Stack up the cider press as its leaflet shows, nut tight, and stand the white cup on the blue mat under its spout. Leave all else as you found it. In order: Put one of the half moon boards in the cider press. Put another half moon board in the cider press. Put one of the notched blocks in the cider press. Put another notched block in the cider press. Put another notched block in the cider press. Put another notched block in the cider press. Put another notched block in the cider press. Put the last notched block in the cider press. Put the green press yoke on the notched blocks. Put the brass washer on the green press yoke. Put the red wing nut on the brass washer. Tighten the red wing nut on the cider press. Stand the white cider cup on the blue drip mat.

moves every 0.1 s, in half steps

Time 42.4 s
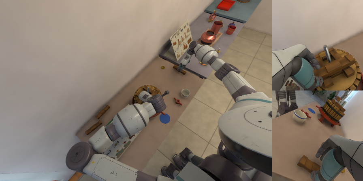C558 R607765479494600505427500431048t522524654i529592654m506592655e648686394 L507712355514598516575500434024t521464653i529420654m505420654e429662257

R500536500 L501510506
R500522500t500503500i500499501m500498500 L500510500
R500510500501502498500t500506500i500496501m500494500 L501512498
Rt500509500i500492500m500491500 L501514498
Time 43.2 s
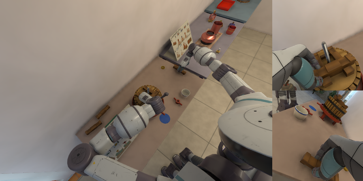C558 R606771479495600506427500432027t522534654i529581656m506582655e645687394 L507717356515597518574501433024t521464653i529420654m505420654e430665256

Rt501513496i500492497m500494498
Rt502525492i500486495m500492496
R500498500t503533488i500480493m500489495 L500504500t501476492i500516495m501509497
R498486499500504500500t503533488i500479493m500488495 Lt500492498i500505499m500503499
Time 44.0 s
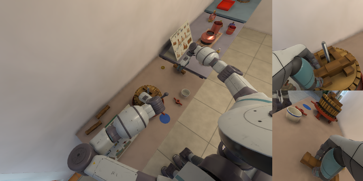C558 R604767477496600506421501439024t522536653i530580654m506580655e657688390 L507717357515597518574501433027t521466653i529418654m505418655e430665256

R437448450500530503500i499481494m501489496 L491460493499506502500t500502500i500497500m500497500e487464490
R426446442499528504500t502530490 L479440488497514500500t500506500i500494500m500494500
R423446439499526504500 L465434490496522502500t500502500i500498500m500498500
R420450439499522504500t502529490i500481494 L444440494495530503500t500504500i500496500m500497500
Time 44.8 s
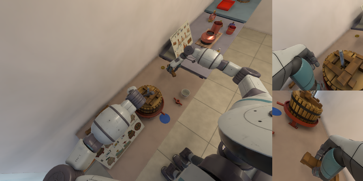C558 R572745453498600508404500473024t522536653i529580654m506580655e677685382 L485699354514599504545498411053t521478653i529404654m506405655e421646233

R419450444499516502500 L388500506498536503500t500511500i500489500m500489500e494478434
R418452445497516500500 L390514507499536504500t500511500i500489500m500489500e497486446
R420452447497516500500 L393526507501534506500t500512500i500489500m500489500e499498456
R420452447497516500500 L399542509502534507500t500512500i500489500m500489500e501510470
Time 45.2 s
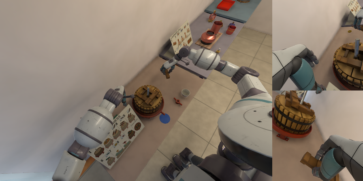C558 R557736442499600507401500484024t522536653i529580654m506580655e674685384 L465700355511599500523497403077t521490653i530392655m506393655e420643222

R418450445496516499500 L406554509504536508500t500512500i500489500m500489500e502516481
R419454444496518499500 L413568510504536508500t501511500i500490500m500489500e502522494
R419452444496520502500 L416570513504534511500t501508500i500493500m500492500
R421456442497520500500 L422576512504534511500
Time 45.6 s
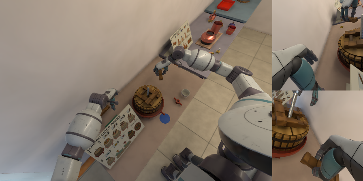C558 R538724429501600504400501499024t522536653i529580654m506580655e666687387 L443714358505600499495500400109t521507653i530376655m506378655e421647220

R421456442497520500500 L424576512504536511500t500502500
R419460441497522500500 L424578512504536511500
R419464438499526502500 L426582510506536512500
R420466434500528500500 L430582508506536512500e509544530
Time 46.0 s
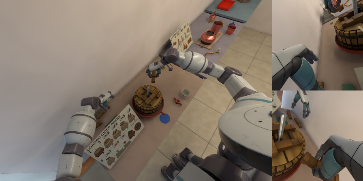C558 R520716417501600502401501516024t522536653i529580654m506580655e652691390 L426731361497600502469501405112t521509653i530376655m506376655e422656225

R421466432503528500500 L431582504504538511500e511544534
R422468431503530500500 L432580502505536509500e514550537
R422474428503532500500 L435584502507534508500e517556539
R424476425503532500500 L440576501505528507500e519548541
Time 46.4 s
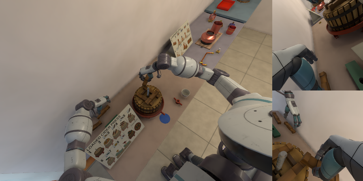C558 R506710404502600503406501535024t522536653i529580654m506580655e634696391 L413746361493600506448502415112t521509653i530376655m506376655e425667233

R428482423504534498500 L450566499503520505500
R443488424504532498500 L460550499503510505500
R459498426504528498500 L473538499502504504500
R484512436503522500500 L486520499
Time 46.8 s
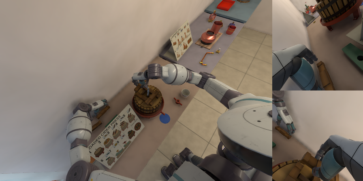C558 R491707386504600505418501558024t522536653i529580654m506580655e613701388 L402760362491599511437503422112t521509653i530376655m506376655e429675239

R507522447503516500500 L497504500499500502500
R523528462501510498500
R526522474
R516514487
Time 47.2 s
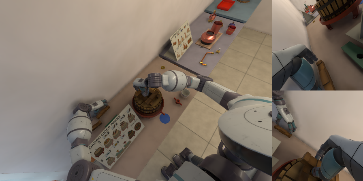C558 R494712377505600506424500565024t522536653i529580654m506580655e613705385 L402761362491599510437502422112t521509653i530376655m506376655e429675240

hold
hold
hold
hold
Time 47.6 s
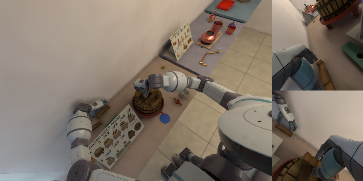C558 R495713377505600506423500564024t522536653i529580654m506580655e614706385 L402761362491599510437502422112t521509653i530376655m506376655e429675240

Le493482505
Le491466508
Le490462510
Le491464511
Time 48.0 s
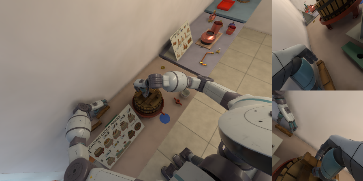C558 R495712377505600506423500564024t522536653i529580654m506580655e614705385 L402760362490599510437502422112t521509653i530376655m506376655e427669241

Le491464511
L499498502e492464514
Le494468513
hold
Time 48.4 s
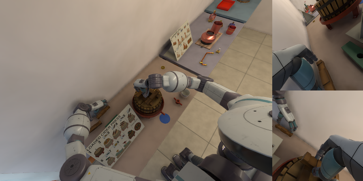C558 R495713377505600506423500564024t522536653i529580654m506580655e614706385 L402761362491599510437502422112t521509653i530376655m506376655e426662244

L498498499
hold
hold
hold
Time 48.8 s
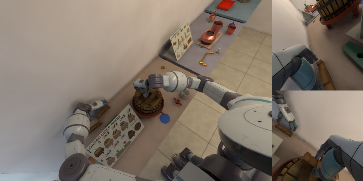C558 R495712377505600506423500564024t522536653i529580654m506580655e614706385 L402761362491599510437502422112t521509653i530376655m506376655e426662244

hold
Li499500500m500504499
Lt500502500i497498500m500524494
Lt500504500i494496499m501554474
Lt500504499i493496498m502561448
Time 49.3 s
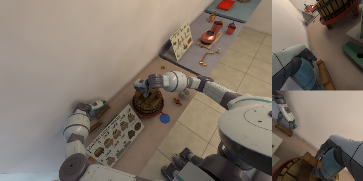C558 R495712377505600506423500564024t522536653i529580654m506580655e614706385 L402761362491599510437502422096t521511653i525372654m506419639e426662244

Lt500503499m502539450
Lm502515470
hold
Lm500502494
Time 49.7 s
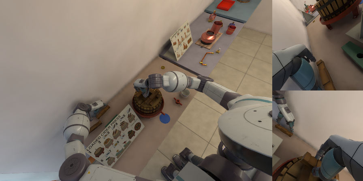C558 R495712377505600506423500564024t522536653i529580654m506580655e614706385 L402761362491599510437502422083t521514652i522375654m509445598e426662244

hold
Lm500500496
hold
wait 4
R508504503501500498500 Lt500492501i500504500
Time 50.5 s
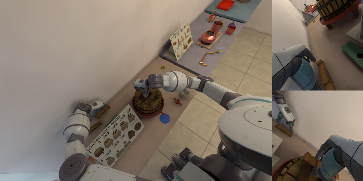C558 R495712377505600506423500564024t522536653i529580654m506580655e614706385 L402761362491599510437502422083t521514652i522375654m509446593e426662244

R513510506504498498500 Lt500488501i500507500
R512514504 Lt500487501i500509500
R504514501 Lt500488500i500508499
R500512500 L500502500t500489500i500508499
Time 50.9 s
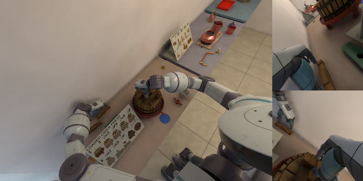C558 R497715378506600508423500564024t522536653i529580654m506580655e616706385 L402761362491599510437502422060t521497653i522387655m509446593e426662244

R500514500 Lt500489500i500509500
R500514500 Lt500490497i500510496
R500512500 Lt501490491i500509492
R500506500 L500500500t500496495i500505494
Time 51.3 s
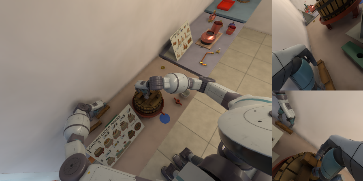C558 R497718378506600508423500564024t522536653i529580654m506580655e617707384 L402761362491599510437502422040t522483648i522400649m509446593e426662244

L500502500t500498495i500502494
Lt500499498i499500500
Lt500495497i500503500m500500499
L497502500t499499498i500500499m499500500
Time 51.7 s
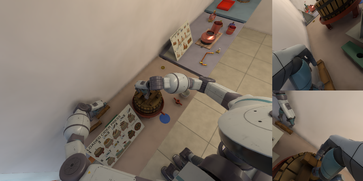C558 R497718378506600508423500564024t522536653i529580654m506580655e618707384 L402761362491599510437502422038t522481645i522401647m509446593e426662244

Lt500501498m500500501
Li500499498m500500501
hold
hold
L500502500
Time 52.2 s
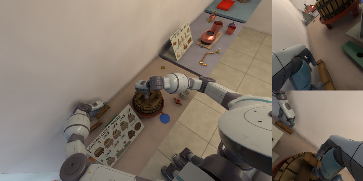C558 R497718378506600508423500564024t522536653i529580654m506580655e618707384 L402762362491599510437502422038t522482643i522402645m508446593e426662244

hold
L500504500
L500514500
Rt501528491m501489496 L498530499
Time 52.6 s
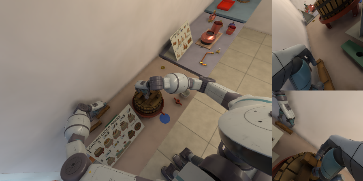C558 R497718378506600508423500564024t522536653i529580654m506580655e618707384 L402764362491599510437502422038t522482643i522402645m508446593e426663245

L500538500502502501500e507518511
L499536502
L499530502
L500524500t501498497i501502497
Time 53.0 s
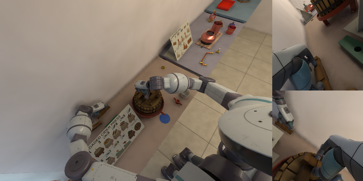C558 R497718378506600508423500564024t521536653i529580654m506580655e617707384 L401770362490599511436502423038t522482642i522402644m508446593e428667247

L501524498t502494492i502505492
L501526498t502495492i502506492
Lt502495494i502506494
L498512499t501496497i501506498
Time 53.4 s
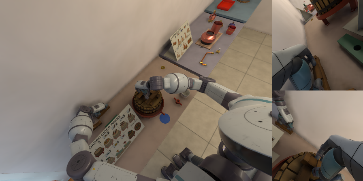C558 R497718378506600508423500564024t521536653i529580654m506580655e618707384 L402772362491599511436503423030t524476634i524407635m508446593e428669247

Li501506500
Lt500502502i500500501
Lt500494501i501507498m500500498
Lt500486499i502514495m500501496
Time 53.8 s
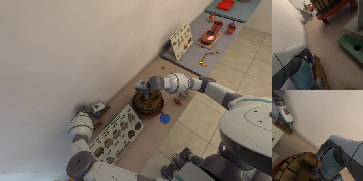C558 R497718378506600508423500564024t521536653i529580654m506580655e617707384 L402772362490599511436502423028t524475634i525408635m508446592e428669247

Lt501480496i503520492
Li503520493m500500496
Rt501521494i500487496m500492497 L500508497t501480494m500500496
Rt500507498i500496499m500497499 L501492493t501479493i503518495m500500496
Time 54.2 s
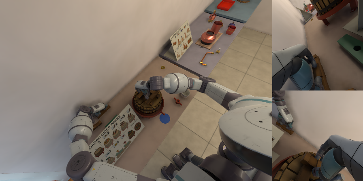C558 R497718378506600508423500564024t521535653i529580654m506580655e617707384 L402772361490599511436502423008t525463632i527423630m508446587e428669247

Rt500499500i500501500m500501500 L504470488499498502500t501482492i502515496m500500496
L507434485500494500500t501491497i501507500m500500496e478446460
R500500500i500501500m500501500 L512422482500494500500t501494498i501506500m500500496e478438454
R500498500t500501500i500502500m500501500 L508446486500496500500t498515506i498493507m500500509e485458468
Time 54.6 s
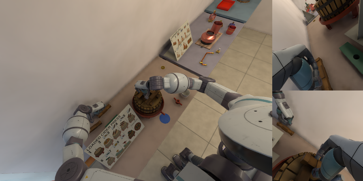C558 R497718378506600508423500564028t521533653i529582654m506582655e617707384 L403759358489599510439502421000t526451628i528432629m508446582e424660239

Rt500498500i500503500m500503500e499494504 L505482494498498499500t498514506i498495507
Rt500494500i500507500m500507500 Lt498508504i499499505m500499509
Ri500507500m500507499 Lt499498501
Rt500497499i500503500m500503499 Lt500495500i501505500
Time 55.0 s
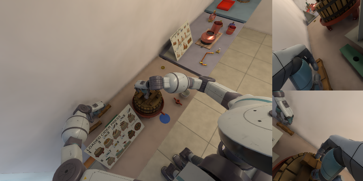C558 R496718378506600508423500564040t521528653i530589654m506589654e617706384 L404759358490599510440501420003t524461633i527429636m508446593e424657238

Lt500493500i500505500
Rm500499500 Li500505500
Lt500496500
Lt500500503i500500502m500500502
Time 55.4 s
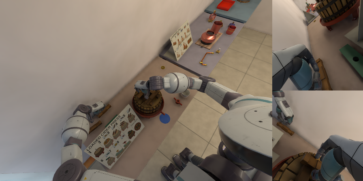C558 R497717378506600508423500564039t521528653i529588654m506588654e617706384 L404758358490599510440501420000t524455633i528434636m508446593e424658238

Lt500512512i497481515m499497518
Lt499535520i496460520m498476547
Lt494550515i502449514m497448556
Lt497541507i504461504m498438540
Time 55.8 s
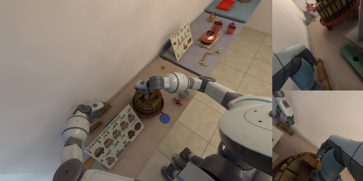C558 R497718378506600508423500564039t521528653i529588654m506588654e617706384 L404758358490599510440501420076t521496654i526387656m506411648e424658238

Lt501524500i505479499m500454515
Lt502511498i503492499
Li501494498m500485499
Lt499503499
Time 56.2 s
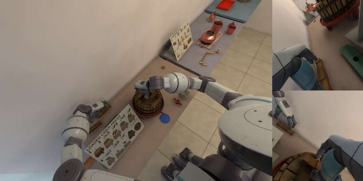C558 R497718378506600508423500564039t521528653i529588654m506588654e617706384 L404758358490599510440501420116t522512652i530374655m506377655e424658238

hold
Li500499500
hold
Li500504501m500502500
L500502503t500496501i500508501m500505500
L499504504t500493502i500510501m500508501
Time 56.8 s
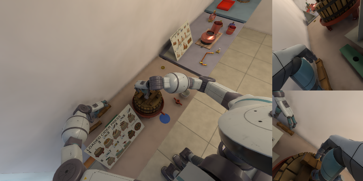C558 R497718378506600508423500564039t521528653i529588654m506588654e617706384 L404758358490599510440501420119t521513652i529375654m506372654e424658238

L501506508502500501500t500490501i500510500m500510500
L501506511t500489500i500510500m500511500
L502508514503498502500t500489500i500510500m500511500
L500510516t500490500i500511500m500511500
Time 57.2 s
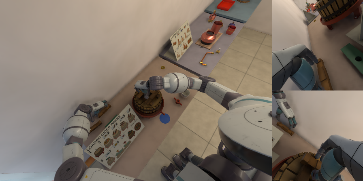C558 R497718378506600508423500564039t521528653i529588654m506588654e617706384 L404760360489599511440502420092t522499653i529388655m506385654e424659240

L500512516502498504500t500490500i500510500m500511500
L499510514t500490500i501504500m500505500
L500510513502498501500t500497500i501503500m500505500
L498512512502498501500t500497500m500503500
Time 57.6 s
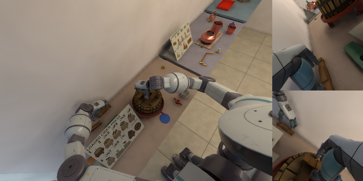C558 R497718378506600508423500564039t521528653i529588654m506588654e617706384 L404762363487598511441502419073t522489653i530397655m506395654e425661242

L500514510t500501500i500501500m500501500
L501512506502500501500t500492500i500506500m500502500
L500512503502500501500t500499500i499500500m500501500
L500512500t500498500i500501500
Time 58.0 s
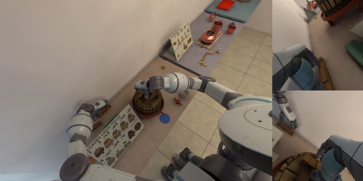C558 R497718378506600508423500564039t521528653i529588654m506588654e617706384 L403765365486598512442502419065t522485654i530401655m506398654e426663244

L500512500t500501500i500497500
L500512500
L500510500
L500510500
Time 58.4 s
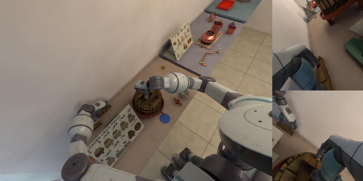C558 R497718378506600508423500564039t521528653i529588654m506588654e617706384 L404767365486598513441502419068t522486654i530398655m506398654e426664244

hold
hold
hold
L510508500500502500500
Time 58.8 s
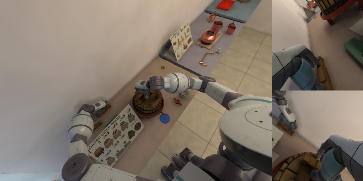C558 R497718378506600508423500564039t521528653i529588654m506588654e618706384 L404767365486598513442502419068t521486654i530398655m506398654e427665244

L520506501502504501500t500500499e497494498
L529506502502508501500
R500496500 L533506503502510501500
R497478498 L536506503500514503500t501500500i501498500
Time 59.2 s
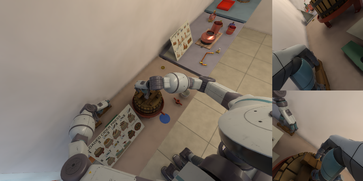C558 R497717378506600508423500564039t521528653i529588654m506588654e617706384 L409767366485598515437503422068t521487653i529400655m506398654e426664244

R492458494 L538506504499518502500
R487434490500502500500 L538506504500522500500
R487420490500504500500t500497500i500503500m500503500 L538506504502524501500i500497500
R490410497500506500500t500493500i500507500m500507500 L538506504502526501500t502499501i500497500
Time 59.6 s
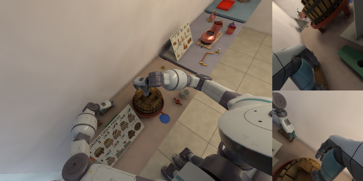C558 R495702376506600507424499565042t521527653i530589654m506589654e610703387 L417767367486597518426502433068t521487653i530398654m506399654e427665244

R492414507500508500500t500490501i500510500m500510500e455460521 L539506503500528500500e505508517
R502430527499510502500t500489501i500511500m500511500 L540506504501530498500e507508521
R510456546499510502500t500489500i500511500m500511500 L541506507503532500500m500498500
R519484566499512502500t501489500i500511500m500511500 L541506507503536500500i500501500m500499500
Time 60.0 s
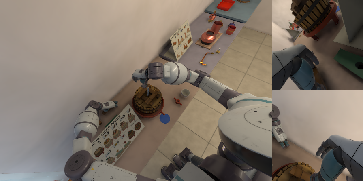C558 R495689382505600507429499570069t521514653i530603654m506603654e604696390 L425767367490597522413502451071t521489653i530396654m506398654e428666248

R528506581500512503500t501489500i500511500m500511500 L541504507503538500500t502496500
R535526591500512503500t500488500i500511500m500511500 L539504505501538498500
R539536595500512503500t500488500i500510500m500511500 L536504506501538498500e513508536
R539544595500512503500t500489500i500510500m500511500 L533502506501536498500t501496500e514504537
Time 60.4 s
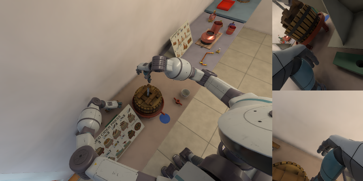C558 R503695401504600506436498577098t521499653i530617655m506617654e616696392 L433767368496597526403502477068t522486653i530397654m506397654e430669253

R539548592502512501500t500491500i500509500m500509500 L530502504501534498500e513504536
R540552591503510502500 L526500503500532500500t500498500
R543556588502510504500e569504493 L524502501500530500500t499501500
R544556586502510504500 L520498503500526500500t499502500
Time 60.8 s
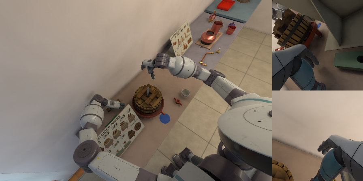C558 R510705418503600506441497581112t521492653i530625655m506624654e631697391 L438768369501596527400502497066t523484653i530397654m506397654e432670260

R545556584500510503500 L520500503500522500500t499502500
R545560582500508503500 L516502502500520500500
R545560582500508503500 L512502502501518498500t499501500
R546560580500508503500 L512500502501516498500
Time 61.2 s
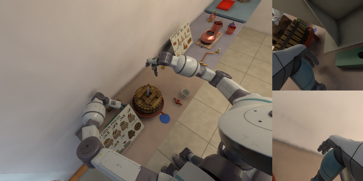C558 R521718438502600505447496585112t521492653i530624655m506624654e642698388 L442767370507596527401503514068t522486653i530397654m506397654e434671264

R549560580503508502500e544498489 L510502500500514500500
R550562578503508502500e540498491 L509500502500512500500
R550562578500510503500e533502490 L507498501500508500500
R550566575500510503500e526506490 L506488499497498500500
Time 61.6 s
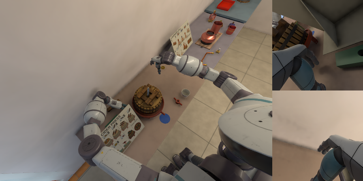C558 R532732455500600505453496588112t521492653i530624655m506624654e649698386 L444767369508596526402503521068t521486653i530397654m506397654e436671266

R549562577500510503500e520504491 L502472501494490501500
R547564576500510503500e515506491 L499468502494482501500
R549564577500510503500e506506492 L497474500492476501500t500499500i500502500m500502500
R549564577500512503500e502508494 L493484502490470500500t500495500i500505500m500505500
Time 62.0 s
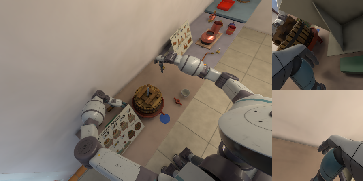C558 R541744469500600504458496591112t521492653i530624655m506624654e652699385 L443762369504597523400502509068t521486653i530398654m506398654e433667264

R548562579500512503500 L492484507490468500500t500492500i500509500m500508500
R547566576500510500500 L490492503487466500500t500496500i500505500m500505500e490484487
R547560576502508501500 L488490506488464498500t500496500i500505500m500505500e490482490
R543552568502506501500 L488494506488464498500t500497500i500503500m500503500e493486489
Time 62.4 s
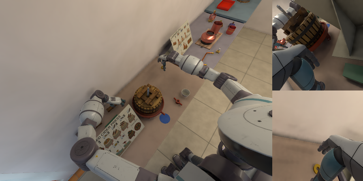C558 R553758488499600504466496594112t521492653i530624655m506624654e650700385 L441759370500599514402502480053t522479653i530406655m506406654e431663261

R538548558 L488496503488464498500t500496500m500503500e494490488
R528536545 L488496503490464497500t500494499i500504500m500502500e494490488
R520526533 L486500504490464497500t500499500i500501500m500501500e495492491
R510514516 L488502503491466495500e496494492
